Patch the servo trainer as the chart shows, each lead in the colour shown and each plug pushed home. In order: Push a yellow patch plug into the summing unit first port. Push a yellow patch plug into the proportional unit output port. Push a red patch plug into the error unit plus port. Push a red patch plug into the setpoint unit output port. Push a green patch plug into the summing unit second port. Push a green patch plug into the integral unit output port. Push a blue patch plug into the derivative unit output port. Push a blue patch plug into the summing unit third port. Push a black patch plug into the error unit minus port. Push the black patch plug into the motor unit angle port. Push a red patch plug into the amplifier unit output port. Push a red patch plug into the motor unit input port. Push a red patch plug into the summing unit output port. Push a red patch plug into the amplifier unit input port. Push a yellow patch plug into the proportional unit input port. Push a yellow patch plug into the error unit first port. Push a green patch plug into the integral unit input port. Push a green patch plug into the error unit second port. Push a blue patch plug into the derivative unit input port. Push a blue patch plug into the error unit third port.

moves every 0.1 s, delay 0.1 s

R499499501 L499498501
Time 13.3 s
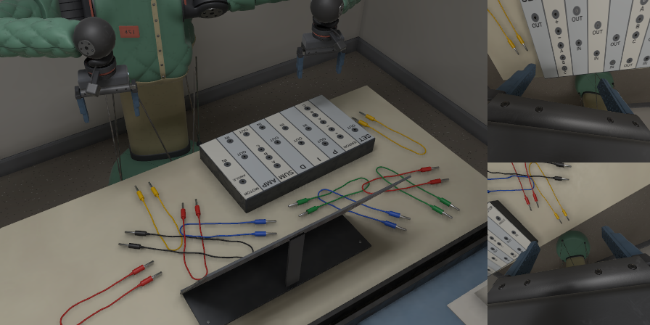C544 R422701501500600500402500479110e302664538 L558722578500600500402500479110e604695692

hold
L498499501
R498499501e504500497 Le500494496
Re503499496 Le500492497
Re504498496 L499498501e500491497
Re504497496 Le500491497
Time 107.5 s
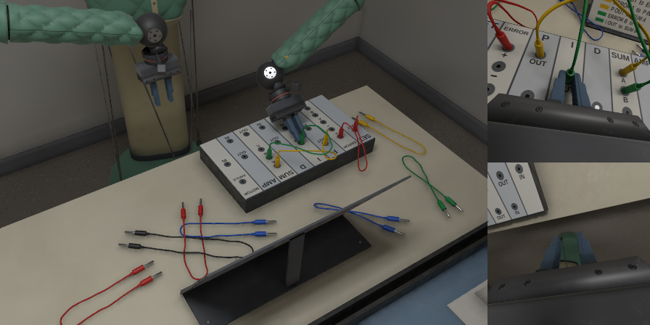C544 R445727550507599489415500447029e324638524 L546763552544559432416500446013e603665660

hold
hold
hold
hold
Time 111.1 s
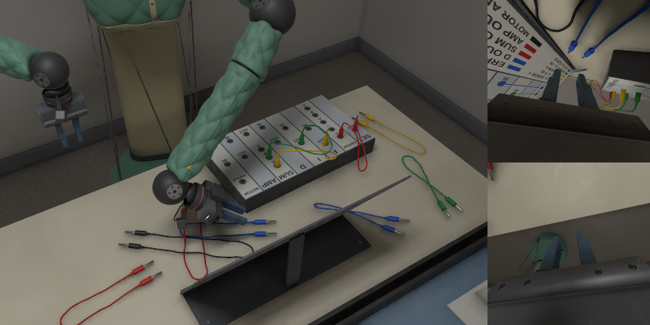C544 R390727507503600496415500447029e272639547 L503764474582557506490504599029e520656556

L505513501e489518498
L502504502
hold
hold
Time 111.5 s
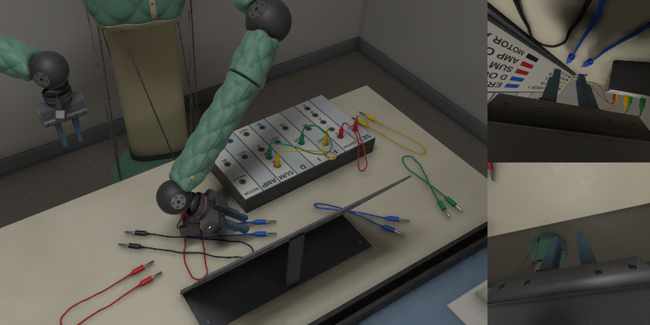C544 R390727507503600496415500447029e272638547 L504769473582557507492500600029e518662555

hold
hold
R502499501 L502499501
R503498501
hold
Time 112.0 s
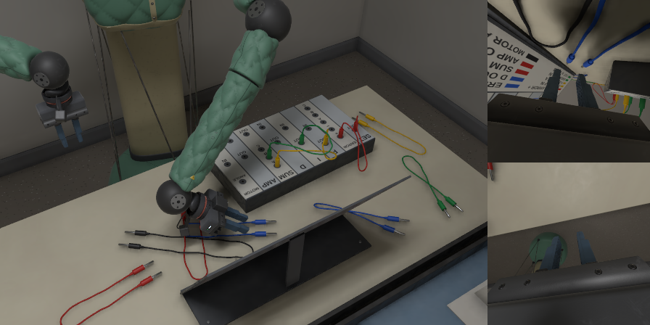C544 R390727507503600496415500447029e272638547 L504770473582557506492500600029e518662555

L501498502
hold
R501499502
L504502502500501500500
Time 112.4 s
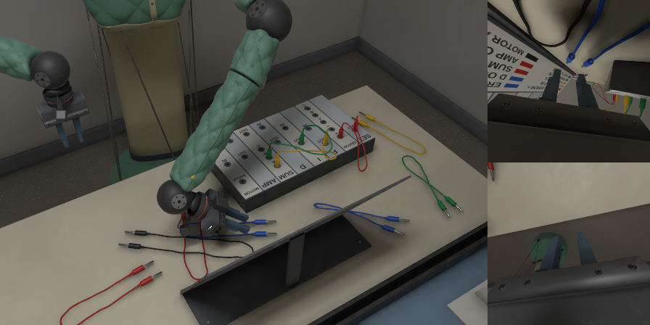C544 R391727507503600496415500447029e272638546 L505770474582557506492500600029e518662555

L510509502500502500500
L515513502500502500500
L516515503500502500500e504526505
L514513503500502500500e505527506
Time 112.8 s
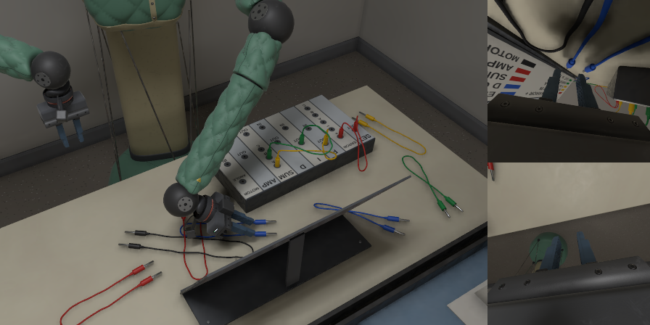C544 R391727507503600496415500447029e273638546 L509774474582557504495500600029e519664556

L512511503500502500500e501521504
L509506502500502500500
L506505502
L503502501
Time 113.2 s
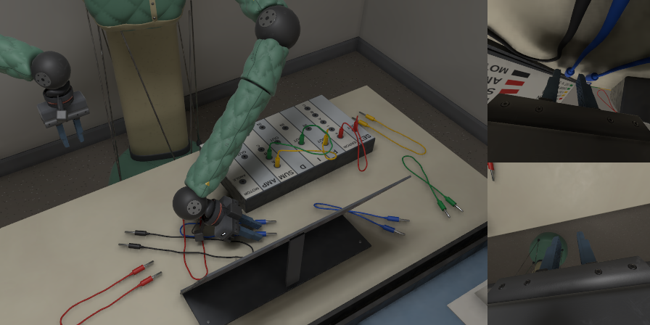C544 R391727507503600496415500447029e272638546 L513779474582557503497500600029e524669559

L502500501
hold
L501499502500501501471
hold
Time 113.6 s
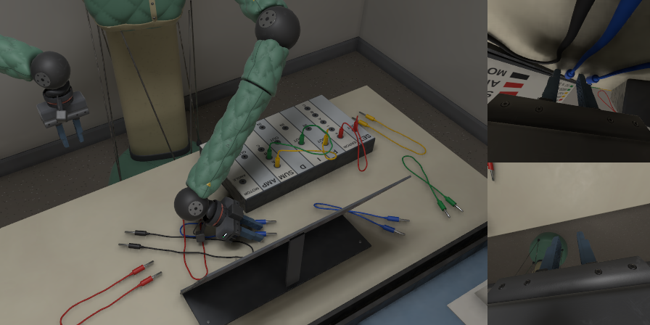C544 R391727507503600496415500447029e273638546 L514780474582557502498500600029e524670559

L500498501500500500500
hold
hold
hold
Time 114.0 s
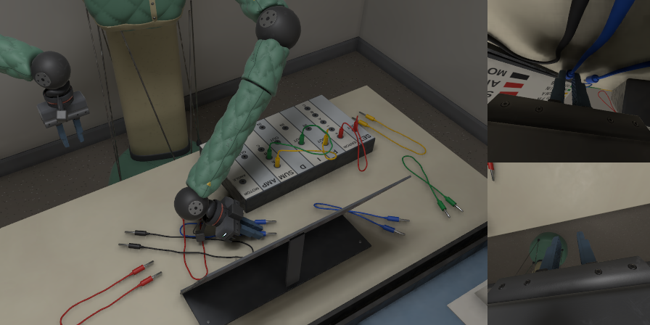C544 R391727507503600496415500447029e273638546 L514779474582557502498499600013e524670559

hold
L500486502
L499473502499499501500
L498461501499495505500
L497453502500492509500e509480502
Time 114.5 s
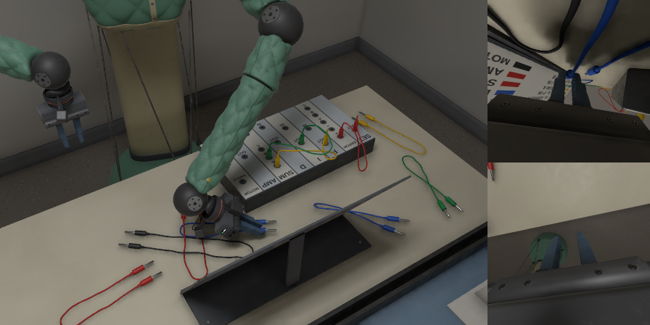C544 R391727507503600496415500447029e273638546 L514776474582557502498500600013e526666559

L496444502499489512500e513474505
L495441503498487514500e515478506
L494441503498486514500e515480507
L494441503497487514500e514483508
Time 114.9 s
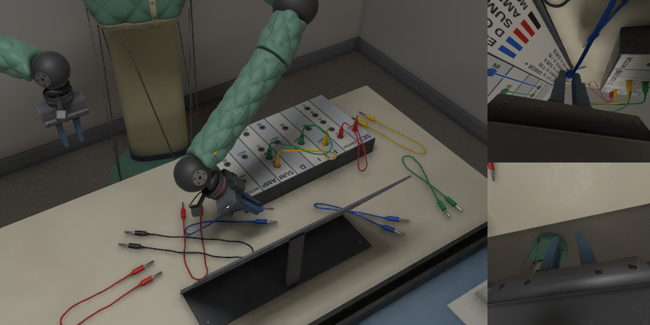C544 R391727507503600496415500447029e273638546 L511751475570571512483501598013e536653563

L494437503496486514500e514481509
L493440505496486514500e513482510
L492440505495487514500e512485509
L492439505494487514500e513485511
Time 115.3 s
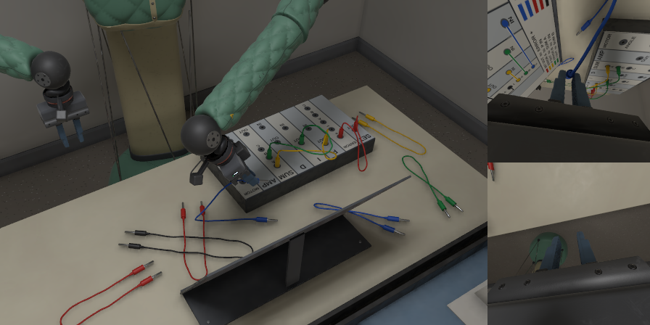C544 R391727507503600496415500447029e272638546 L508726476550584520463500593013e545641569

L492440505493486514500e511486509
L491441505493486513500e510487510
L491441506492487512500e509487509
L490442507492488511500e509488510
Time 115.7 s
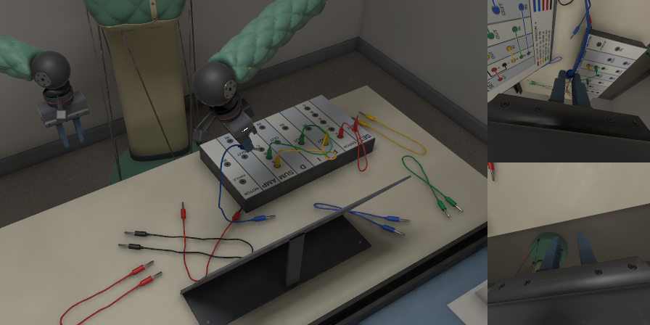C544 R391727507503600496415500447029e272639546 L504699477528594518445500583013e554632577

L490442507491487511500e508488509
L490445507491488511500e507487509
L492451507493490509500
L493460506495493506500
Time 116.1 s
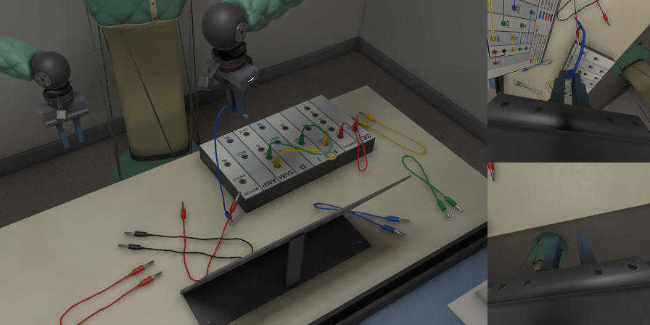C544 R391727507503600496415500447029e272639546 L499674480509599508430500572013e561625584

L494469504497496503500
L495476504
L497487503
L500494502
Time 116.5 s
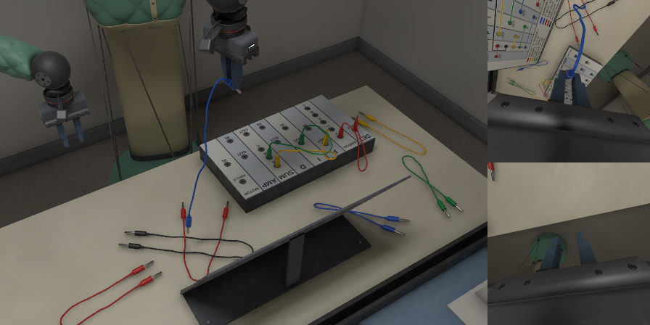C544 R391727507503600496415500447029e272639546 L496660482503600504425500567013e562621587

L501498502
L501498502499500501500
L501499502
hold
